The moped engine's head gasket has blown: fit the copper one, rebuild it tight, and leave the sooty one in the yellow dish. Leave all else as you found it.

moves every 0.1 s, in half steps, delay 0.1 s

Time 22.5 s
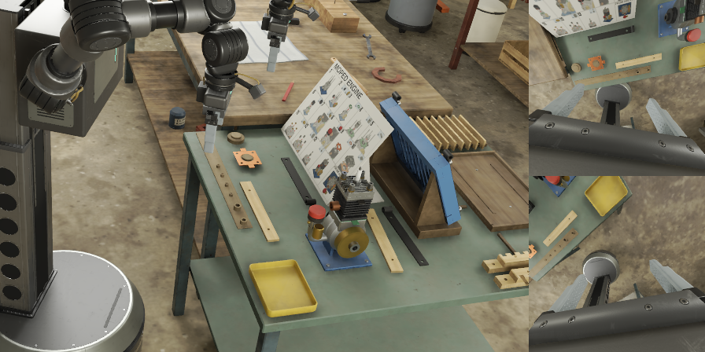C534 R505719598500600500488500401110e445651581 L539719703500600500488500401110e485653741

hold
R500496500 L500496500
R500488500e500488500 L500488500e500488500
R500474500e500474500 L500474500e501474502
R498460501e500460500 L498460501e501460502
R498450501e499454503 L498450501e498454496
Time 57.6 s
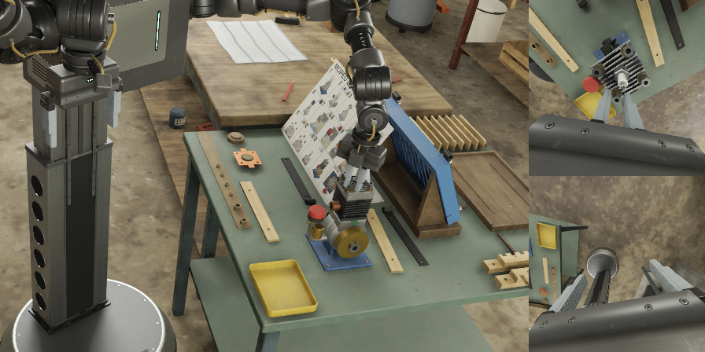C534 R449677522500600500429500430110e391610545 L596763630500600500583500444021e578666682

L500498500500578500500
L498500501500534500500
hold
L500498500500492500500
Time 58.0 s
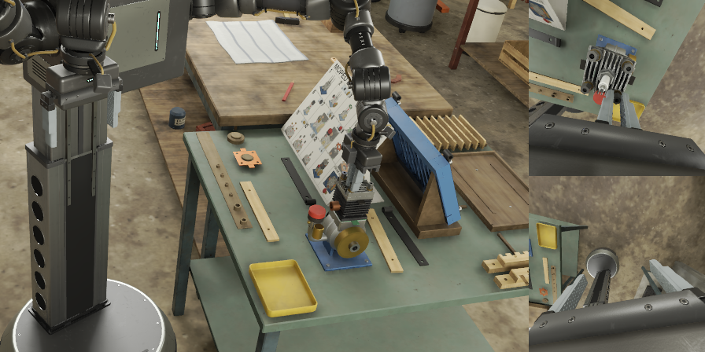C534 R449677522500600500429500430110e391610545 L596763630500600500539500408012e578664682

L500498500500452500500
L500498500500406500500
L500498500500378500500
L500498500500372500500
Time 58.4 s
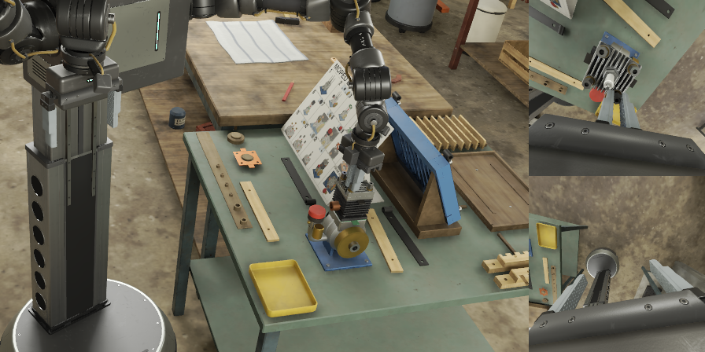C534 R449677522500600500429500430110e391610545 L596763630500600500565500424012e578666682

L500498500500374500500
L500498500500374500500
L500496500500374500500e502514504
L500496500500374500500e500500500
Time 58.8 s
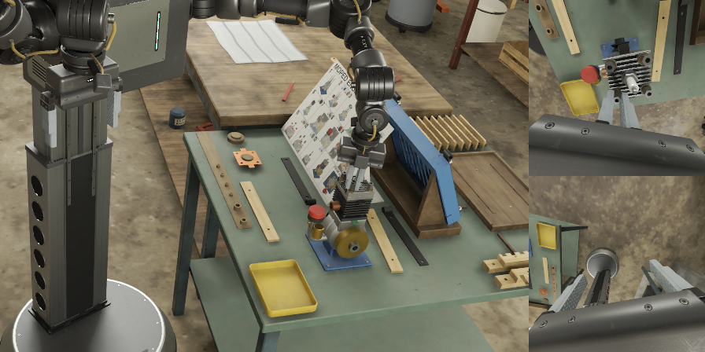C534 R449677522500600500429500430110e391610545 L596763630500600500600500501012e579671684

L500496500500372500500
L500496500500372500500e499494498
L500496500500372500500
L500496500500374500500e498488496
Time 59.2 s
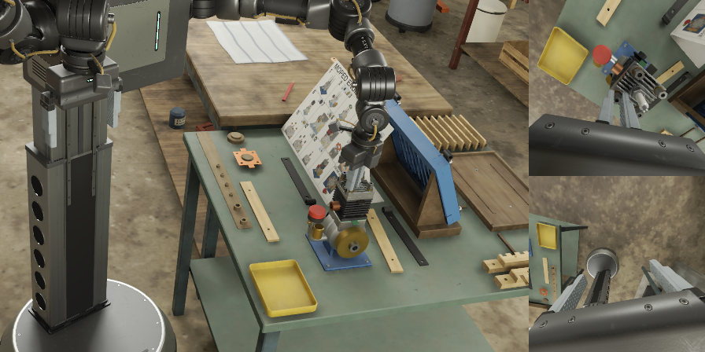C534 R449677522500600500429500430110e391610545 L596763630500600500563500577012e579672684

L500496500500374500500
L500496500500374500500e499494498
L500494500500372500500
L500494500500374500500e499494498
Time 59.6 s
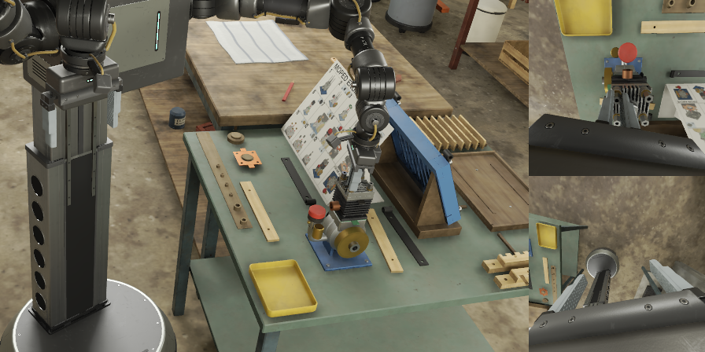C534 R449677522500600500429500430110e391610545 L596763630500600500481500598012e579672684

L500494500500372500500
L501494502500374500500e498490496
L501494502500374500500
L501494502500374500500e498490496
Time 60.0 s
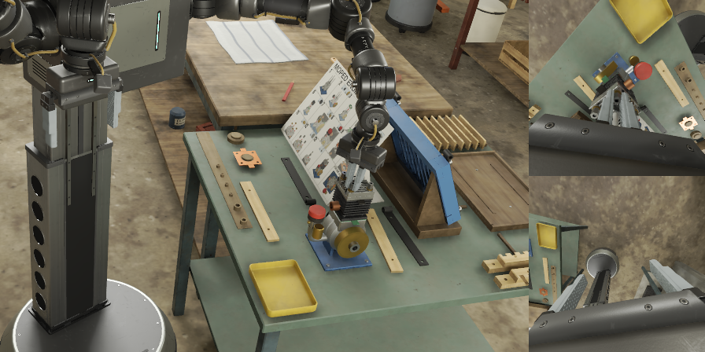C534 R449677522500600500429500430110e391610545 L596763630500600500412500548012e579672685

L501494502500372500500
L500494500500374500500e499494498
L499498503501374502500e500500500
L498500501501382502500
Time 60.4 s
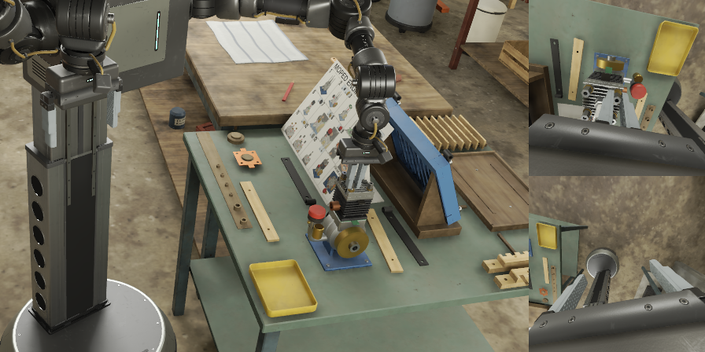C534 R449677522500600500429500430110e391610545 L596762630500600499407500464012e579671685

L500500500500422500500
L500502500500466500500
hold
hold
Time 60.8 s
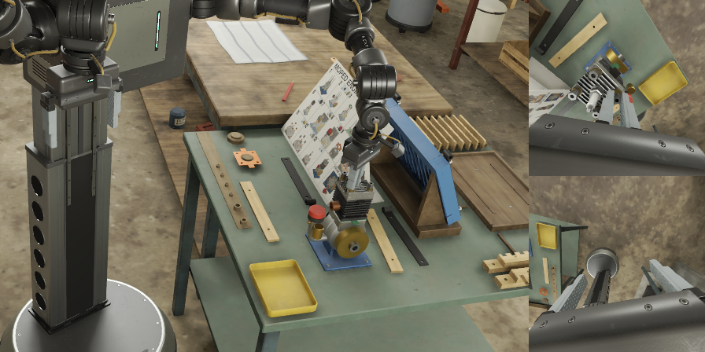C534 R449677522500600500429500430110e391610545 L596762630500600500440500420012e579673685

hold
L500490500e498486496
L500476500e497472499
L500448500e495452498
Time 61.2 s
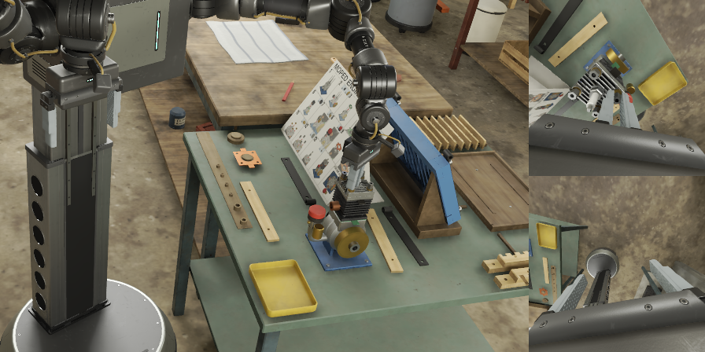C534 R449677522500600500429500430110e391610545 L596762630500600500440500420012e579672685

L497428504500502500500e494446505
L492422511500508500500e492436515
L489440526500518500500e494446528
L482480548500534500500e499468547
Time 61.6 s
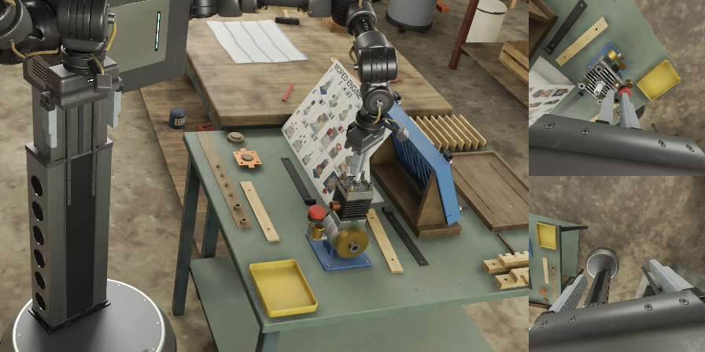C534 R449677522500600500429500430110e391610545 L595748631500600499437500422012e578659688

L474520567500550500500e506500564
L469550581501560502500
L467562586501564502500
L465568590500566500500
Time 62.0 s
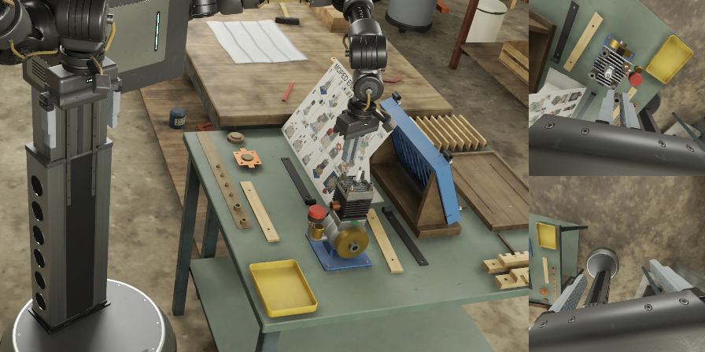C534 R448677522500600500429500430110e391610545 L591750642500600499417500444012e579659698

L463568586500566500500
L464570583500566500500
L467574580500568500500e497556573
L470582574500568500500e495562565
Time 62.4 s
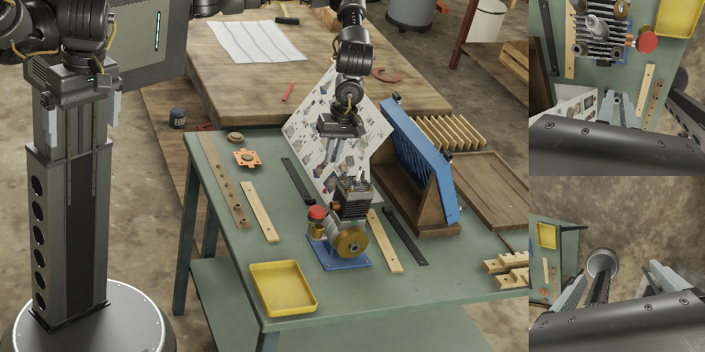C534 R449677522500600500429500430110e391610546 L584764660500600500401500486012e580667713

L473590570500568500500e492564556
Re502502504 L473594565500566500500e489562548
L474592563500566500500e487560549
L474592563500568500500e487552540
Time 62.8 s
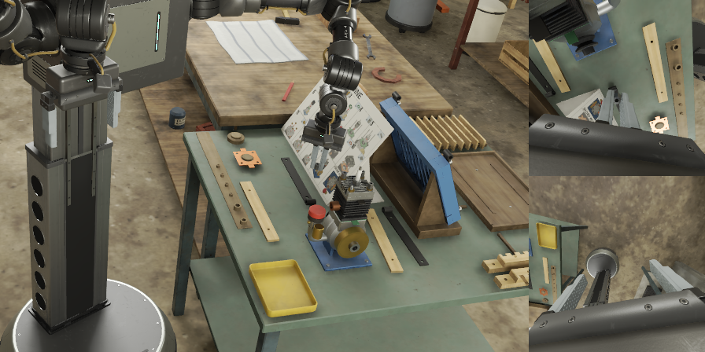C534 R449677522500600500429500430110e391610546 L578782674500600500405500532012e578679725

L474592563499568498500e485548537
L474592563499568498500e483550533
L475592562500568500500
L477590561500564500500
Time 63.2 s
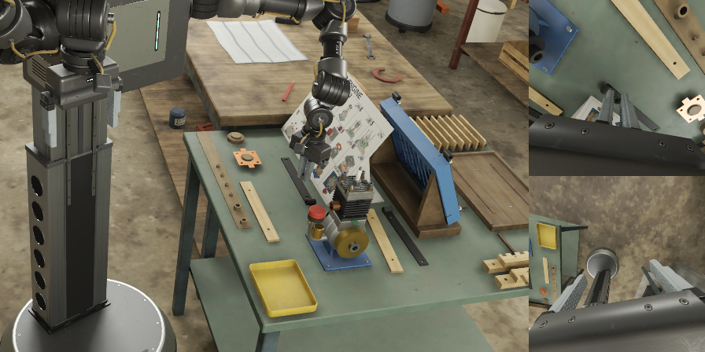C534 R449677522500600500429500430110e391610545 L572803688500600500434500575012e575692733

L479584556498558501500e484542522
L482568540497544499500e486538516
L489552526499530498500
L495530512
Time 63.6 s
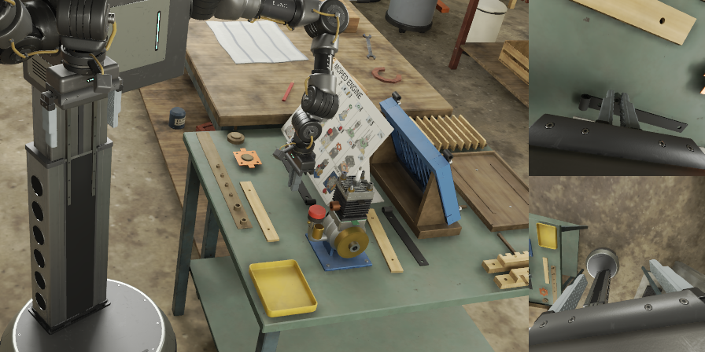C534 R449677522500600500429500430110e391609545 L568817698499600500463500593012e572699736

L497516504500504500500
hold
hold
hold
